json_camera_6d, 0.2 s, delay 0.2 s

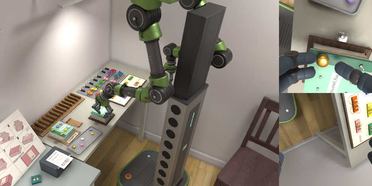R 162 -107 1843, -39 56 73, -68 -71 18, 126, tips 0 -75 146, 12 74 147, -12 74 147. L -237 139 1665, -8 80 59, -95 -25 20, 25, tips 0 21 130, 12 -21 131, -12 -21 131. Base. Camera 1179, 8 -80 -59
{"right": {"position": [0.162, -0.107, 1.843], "rotation": [-0.622, 0.425, -0.658, -0.680, -0.710, 0.184], "gripper": 0.126, "thumb": [0.000, -0.075, 0.146], "index": [0.012, 0.074, 0.147], "middle": [-0.012, 0.074, 0.147]}, "left": {"position": [-0.237, 0.139, 1.665], "rotation": [-0.308, 0.547, -0.779, -0.948, -0.246, 0.203], "gripper": 0.025, "thumb": [0.000, 0.021, 0.130], "index": [0.012, -0.021, 0.131], "middle": [-0.012, -0.021, 0.131]}, "base": [0.000, 0.000, 0.000]}

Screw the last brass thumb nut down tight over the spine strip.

{"right": {"position": [0.162, -0.107, 1.843], "rotation": [-0.622, 0.424, -0.658, -0.680, -0.710, 0.184], "gripper": 0.126, "thumb": [0.000, -0.075, 0.146], "index": [0.012, 0.074, 0.147], "middle": [-0.012, 0.074, 0.147]}, "left": {"position": [-0.277, 0.153, 1.633], "rotation": [-0.041, 0.590, -0.807, -0.997, -0.081, -0.008], "gripper": 0.024, "thumb": [0.000, 0.021, 0.130], "index": [0.012, -0.020, 0.131], "middle": [-0.012, -0.021, 0.131]}, "base": [0.000, 0.000, 0.000]}
